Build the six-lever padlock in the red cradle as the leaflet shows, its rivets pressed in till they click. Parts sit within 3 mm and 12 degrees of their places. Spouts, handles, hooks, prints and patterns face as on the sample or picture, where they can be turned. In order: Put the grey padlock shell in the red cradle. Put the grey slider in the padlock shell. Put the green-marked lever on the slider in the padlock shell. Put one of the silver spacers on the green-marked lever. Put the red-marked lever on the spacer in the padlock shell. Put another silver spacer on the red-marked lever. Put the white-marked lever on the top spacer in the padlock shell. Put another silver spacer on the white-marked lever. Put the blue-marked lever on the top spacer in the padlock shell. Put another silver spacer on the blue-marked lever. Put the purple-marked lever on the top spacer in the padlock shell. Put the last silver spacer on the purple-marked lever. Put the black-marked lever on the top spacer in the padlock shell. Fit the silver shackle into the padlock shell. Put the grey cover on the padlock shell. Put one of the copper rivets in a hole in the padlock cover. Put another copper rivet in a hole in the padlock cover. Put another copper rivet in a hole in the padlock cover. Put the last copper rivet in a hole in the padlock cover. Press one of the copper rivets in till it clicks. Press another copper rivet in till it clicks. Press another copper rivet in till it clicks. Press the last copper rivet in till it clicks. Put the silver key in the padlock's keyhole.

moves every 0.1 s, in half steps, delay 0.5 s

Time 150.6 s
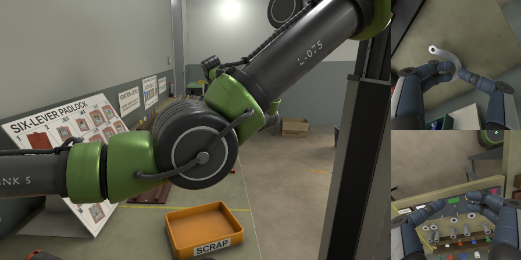C518 R522566541500600500476500403034t500474630i512525631m488525631e564558468 L407588296508599507421511439008t500513628i512487631m488487631e501527323

L634494568500510500500
L635498570500510500500
L635500572500510500500
L634500575500510500500
L629500581500508500500
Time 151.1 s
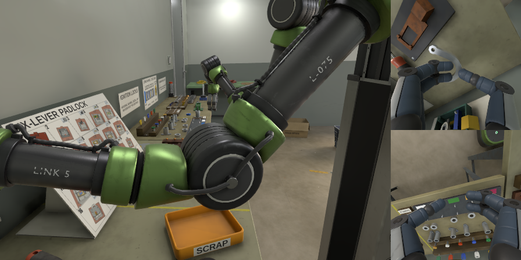C518 R522566541500600500476500403034t500474630i512525631m488525631e564558468 L418579301507600506420509441008t500513628i512487631m488487631e510537326

L622500589500508500500
L614500599500508500500
L605500607500510500500
L595500617500510500500
L585500624500510500500
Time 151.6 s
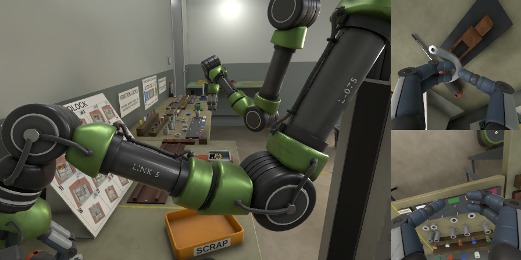C518 R522566541500600500476500403034t500474630i512525631m488525631e564558468 L444579315506600505416508447008t500513628i512487631m488487631e533552333

L574500629500510500500
L566500634500510500500
L558500637500510500500
L552500639500510500500
L550500640500508500500
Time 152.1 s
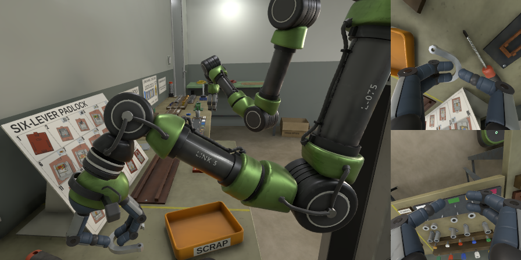C518 R522566541500600500476500403034t500474630i512525631m488525631e564558468 L465579335505600503413506452008t500513628i512487631m488487631e553559340

L549498639501508502500
L550498640501508502500
L547498640501510502500
L549498641500510500500
L549498641500510500500
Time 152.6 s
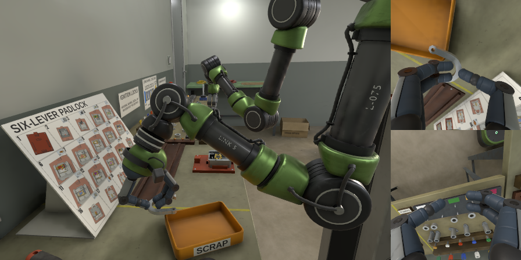C518 R522566541500600500476500403034t500474630i512525631m488525631e564558468 L477579362505600502410505457008t500513628i512487631m488487631e563560342

L549498641501510502500
L549498639501510502500
L549498639501510502500
L549498639501508502500
L549498639501508502500
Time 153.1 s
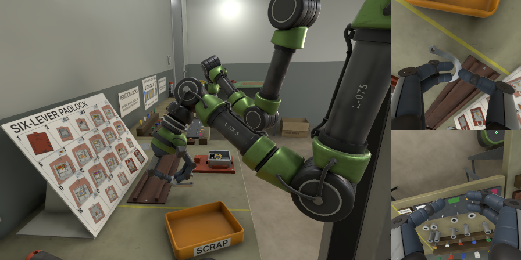C518 R522566541500600500476500403034t500474630i512525631m488525631e564558468 L486579389504600501407504463008t500513628i512487631m488487631e562560347

L547498635501508502500
L543498619502508499500
L536498594502506499500
L524498559
hold
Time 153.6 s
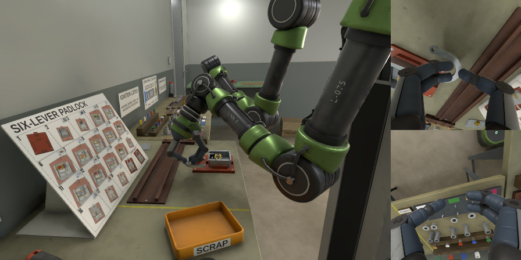C518 R522566541500600500476500403034t500474630i512525631m488525631e564558468 L495579417503600500405503469008t500513628i512487631m488487631e557558357

L506498508501502502500
hold
hold
hold
L502498499502500499500
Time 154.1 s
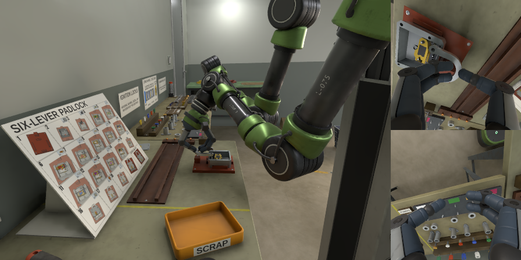C518 R522566542500600500476500403034t500474630i512525631m488525631e564558468 L502579437503600500404503473008t500513628i512487631m488487631e555554370

hold
L501500497
L502504496t500493496
L504508495
L504510495
L502512496
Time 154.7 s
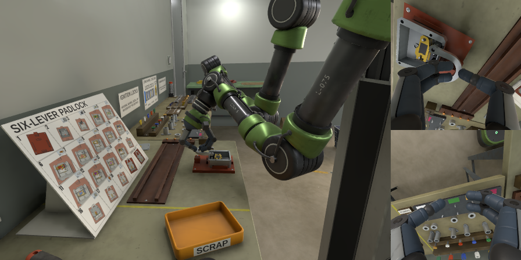C518 R522566541500600500476500403034t500474630i512525631m488525631e564558468 L502579438502600500404502473008t500513628i512487631m488487631e555554371

L502512499
L502512499
L502510499
L502508499
hold
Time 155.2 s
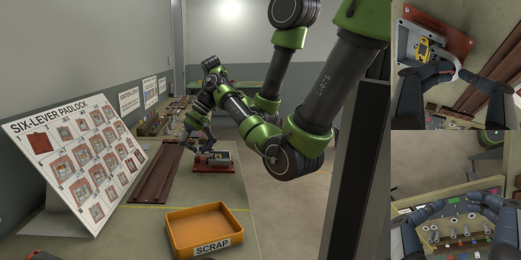C518 R522566541500600500476500403034t500474630i512525631m488525631e564558468 L502580438503600501404503473008t500513628i512487631m488487631e555554370

hold
hold
hold
hold
hold
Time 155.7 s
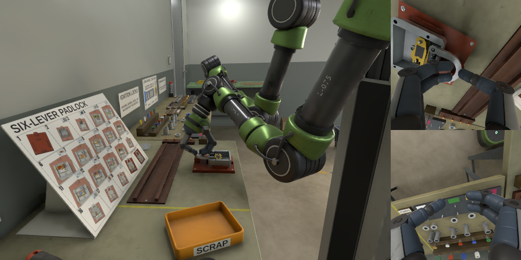C518 R522566541500600500476500403034t500474630i512525631m488525631e564558468 L502583438503600501404503473008t500513628i512487630m488487631e556555369

L502500496
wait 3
Lt500495497i500504498m500505497
L501498497t500498499i500501499m500502499
Lt500501500i500499500m500499500
Lt500502500i500498500m500498500
Li500498500
Lt500502501i500498500m500498500
Lt500502501
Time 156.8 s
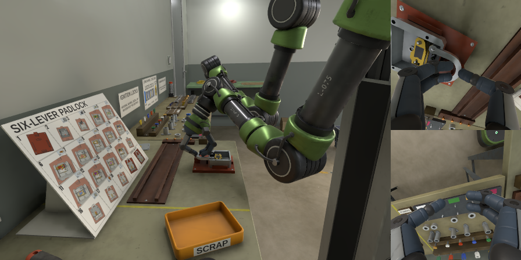C518 R522566541500600500476500403034t500474630i512525631m488525631e564558468 L502583437502600501404503473008t500512628i512487631m488487631e556555369

hold
Lt500502501
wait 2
R484498484500498500500 L503486498
R461498468500494500500 L502472496
R431498445500490500500 L499446491
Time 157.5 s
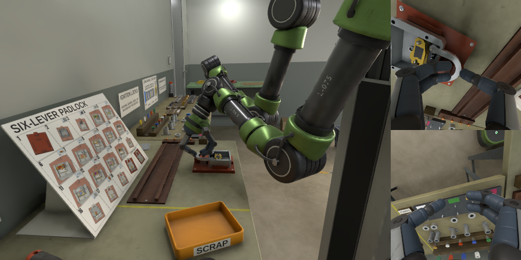C518 R522566541500600500476500403034t500474630i512525631m488525631e564558468 L502583437503600501404503473014t500516629i512485631m488485631e556555369

R407498428500488500500 L492426478
R392498417502486499500 L477430445
R384498412503486501500 L462448410498502501500
R382498409503484501500 L451472379
R381496407501484502500 L446486365499500503500
R382496409501484502500 L444494359499500503500
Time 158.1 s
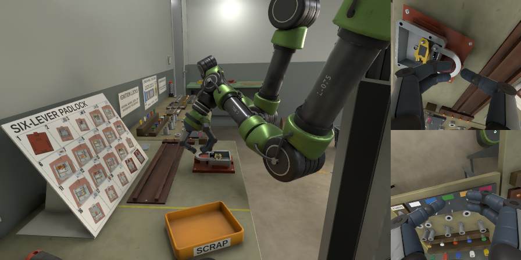C518 R516566537500600500479500402034t500474630i512525631m488525631e563558468 L502579437502600501404503473015t500516629i512485631m488485631e555554370

R382496409500484500500 L444498359
R382498409500484500500 L444500359
R382498409500484500500 L445500363499500503500
R382498409501484502500 L452500380
R382498409501484502500 L463500404
